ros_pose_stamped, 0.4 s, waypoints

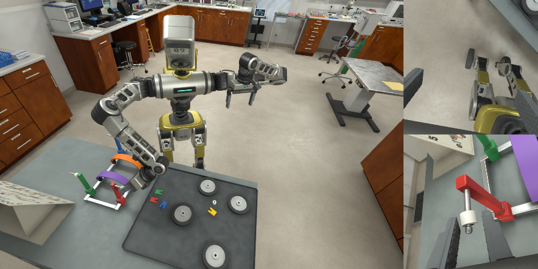R 465 -335 156, -5 -79 -61, -83 38 -42, 28. L 267 241 388, 0 0 -100, 0 -100 0, 110. Base. Camera 963 -157 883, -71 22 -67, 25 97 5
right_pose: {position: {x: 0.4655, y: -0.3349, z: 0.1557}, orientation: {x: 0.409, y: -0.798, z: 0.379, w: 0.228}}
right_gripper: {position: 0.0279}
left_pose: {position: {x: 0.2674, y: 0.2409, z: 0.3878}, orientation: {x: 1.000, y: 0.001, z: 0.000, w: 0.001}}
left_gripper: {position: 0.1100}
base: {forward: 0.0000, left: 0.0000, turn_left: 0.000}

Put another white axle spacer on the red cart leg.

right_pose: {position: {x: 0.4737, y: -0.3217, z: 0.1568}, orientation: {x: 0.373, y: -0.815, z: 0.369, w: 0.245}}
left_pose: {position: {x: 0.2676, y: 0.2406, z: 0.3876}, orientation: {x: 1.000, y: 0.001, z: 0.000, w: 0.001}}
base: {forward: 0.0000, left: 0.0001, turn_left: 0.000}
